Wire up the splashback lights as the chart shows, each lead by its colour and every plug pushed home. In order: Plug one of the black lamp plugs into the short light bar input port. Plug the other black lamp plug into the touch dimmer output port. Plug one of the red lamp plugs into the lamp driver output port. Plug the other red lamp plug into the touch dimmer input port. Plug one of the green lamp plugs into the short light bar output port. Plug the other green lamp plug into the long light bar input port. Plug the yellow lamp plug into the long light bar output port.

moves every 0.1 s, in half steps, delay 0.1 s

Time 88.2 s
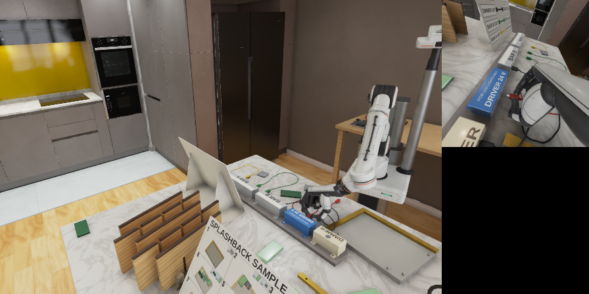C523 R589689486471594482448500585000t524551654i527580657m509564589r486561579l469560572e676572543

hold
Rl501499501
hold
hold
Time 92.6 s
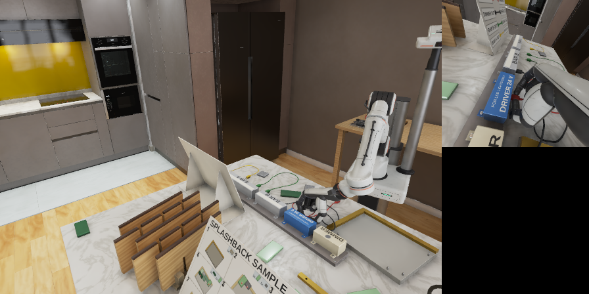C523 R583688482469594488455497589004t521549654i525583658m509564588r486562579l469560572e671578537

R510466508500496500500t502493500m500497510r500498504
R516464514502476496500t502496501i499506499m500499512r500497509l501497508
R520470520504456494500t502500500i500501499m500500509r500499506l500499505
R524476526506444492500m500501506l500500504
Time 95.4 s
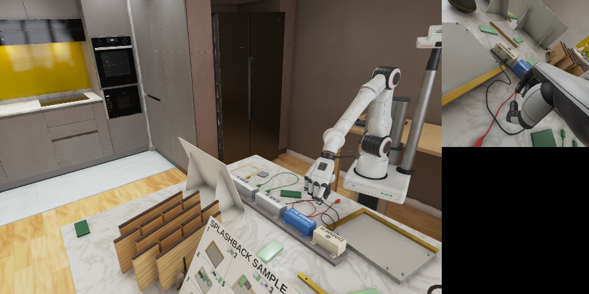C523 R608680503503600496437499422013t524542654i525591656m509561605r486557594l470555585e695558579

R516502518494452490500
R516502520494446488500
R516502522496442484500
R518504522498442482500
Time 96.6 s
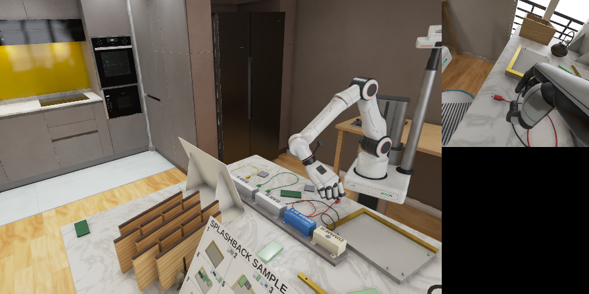C523 R622682516527595515551499414013t524542654i525591656m509561605r486557594l470555585e665567568

R516518514504488496500
hold
R504504504
hold
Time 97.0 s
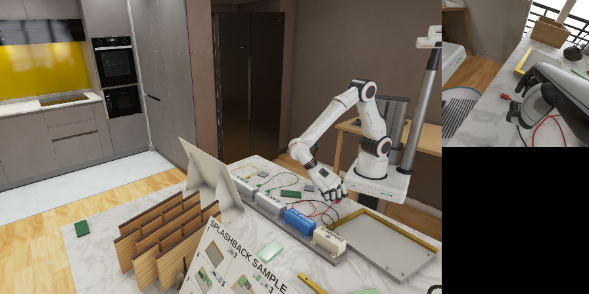C523 R625685519528594519558499419013t524542654i525591656m509561605r486557594l470555585e662569566

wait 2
R508504502
R518510504
R528518504
R532522506500498500500
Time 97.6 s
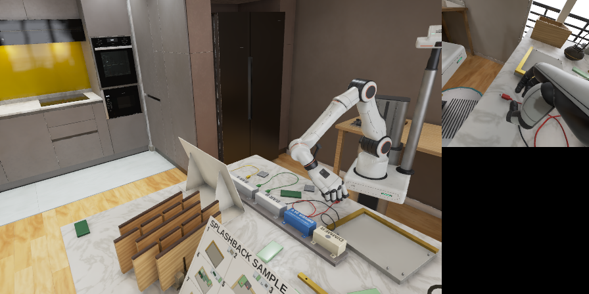C523 R627686519528594520558500419013t524542654i525591656m509561605r486557594l470555585e663569566

R528528506
R522530504
R514526502
R506518502
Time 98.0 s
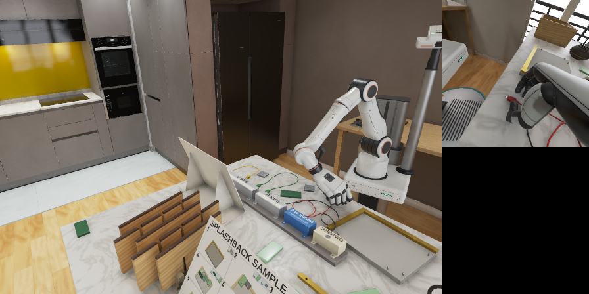C523 R632692520528594520559500419013t524542654i525591656m509561605r486557594l470555585e663569565

R500512502
R500510502500500502500
R500506502
R502504502
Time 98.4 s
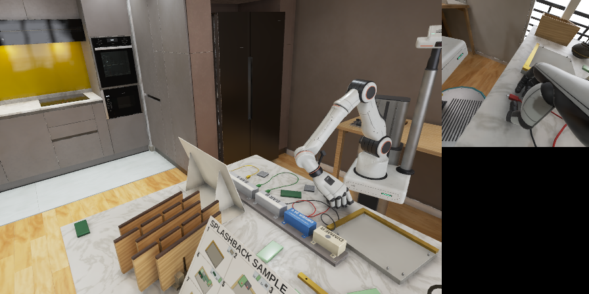C523 R633696520528594520559500419013t524542654i525591656m509561605r486557594l470555585e662570564

R502504502
hold
Rt500500501i500500501
hold
Rt500502501i500498501
Rt500504501i500496501
Rt500504500
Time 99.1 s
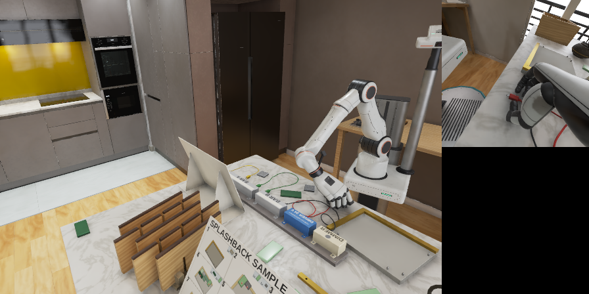C523 R633696520527594520559500419012t525543654i525591656m509561605r486557594l470555585e662570564

Ri500495500
R500504502t499502500i500495500
Rt499502500
Rt499502501i500496501
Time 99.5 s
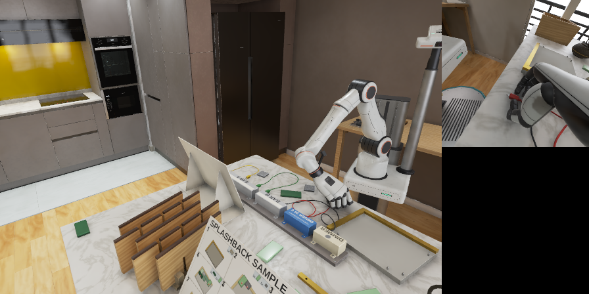C523 R633696520527594520559500419006t525547654i525586656m509561605r486557594l470555585e662570564

Rt499503501i500496501
Rt499503500i500496500
Rt500504500i501495500
Rt500503498i501496498
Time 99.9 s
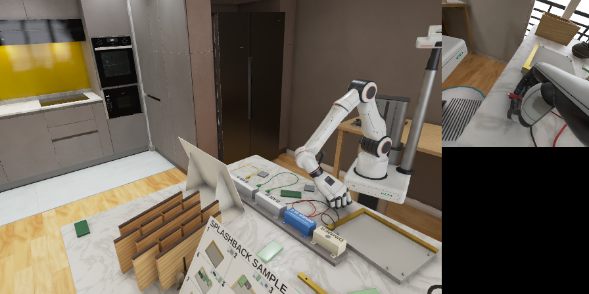C523 R633696520527594520559500419002t525549655i526582657m509561605r486557594l470555585e662570564

Rt501511495i502489494m500500496r500501497l500501497
Rt502519490i503482489r500500496l501500496
Rt502520490i504480488m500500495r500500496l501501496
Rt502521490m500500495r500500496l501501496
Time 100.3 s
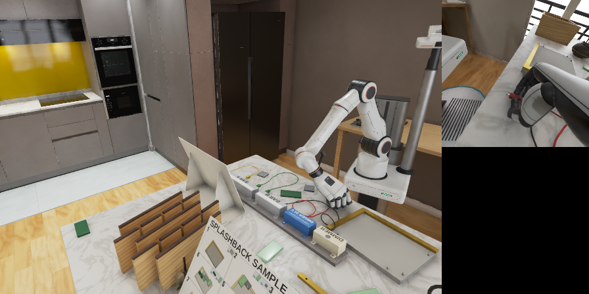C523 R633696520527594520559500419000t525550653i526580656m509562602r486558591l470556582e662570564

R502500502r500500496l501501496
R502496502m500500496r500501496
R502492500i504479488m500500496r499501496l500501497
R500484500t502517492i503482490m500500496r499501496l500501497
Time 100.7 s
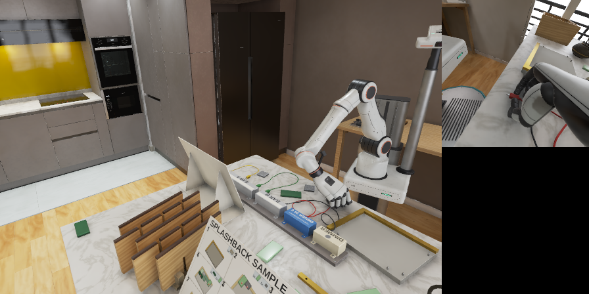C523 R633696520527594520559500419000t525551654i526581656m509562597r486557586l471557577e662570564

R500470502t501513494i502486493m500500496r499501496l500501497
R500456500500506500500t501509496i496490494m500500496r500501496l500501497
R498434494498526502500t503509496i492492495m500501496l500501497
R496416490496544502500t504511495i500489493r500502498
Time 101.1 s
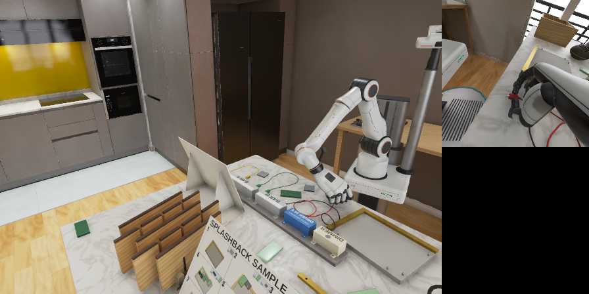C523 R633692520527594520559500419000t523551654i532580657m509562592r486558582l470558574e665568566

R494410484494552504500t503510495i502490494m500502498l500501499
R494418476494556508500t503513494i502488493r499502499
R494424474496556510500t503515493i503486492m500501500
R494428474496556510500t503517492i503484491
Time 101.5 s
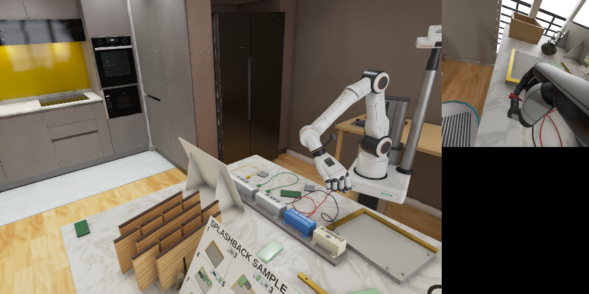C523 R631672515529596506524499403000t525550654i526580656m509564588r486560579l469560572e682560575

R492434472496558512500t504520490i504482489
R494440470498556512500t504522489i504480488
R494444464500556512500
R492452462500552512500
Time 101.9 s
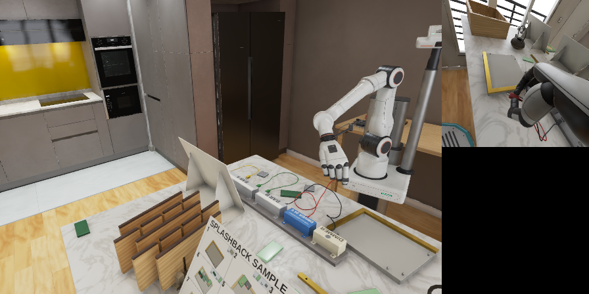C523 R629658508522597494481498402000t525550654i526580656m509564589r485561579l469560572e703558584

R490460462500548510500
R490468464500544510500
R490476464500540508500
R492478466500536508500
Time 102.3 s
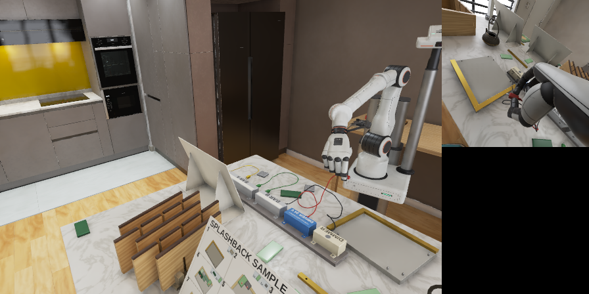C523 R627649500513598488447497415000t525551654i527580656m509564589r485561579l469560572e715559592

R492484468500532506500
R492488468500532506500
R492490468500530504500
R492492468500528504500
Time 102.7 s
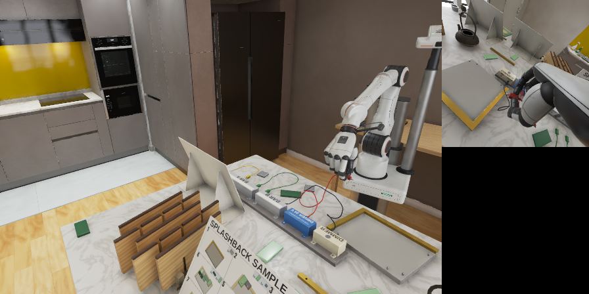C523 R625646493507599486427496432000t525551654i527580656m509564589r485561579l469560572e715559595

R490494468500530504500
R490496468500530504500
R490496464498532502500
R490500460498536502500
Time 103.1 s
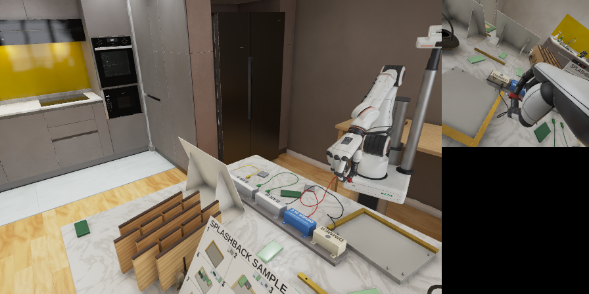C523 R622644486502599485414494450000t525551654i527580656m509564589r485561579l469560572e711559594

R488506456498542502500
R486510452496546502500
R484518448494552504500
R484526446492556504500
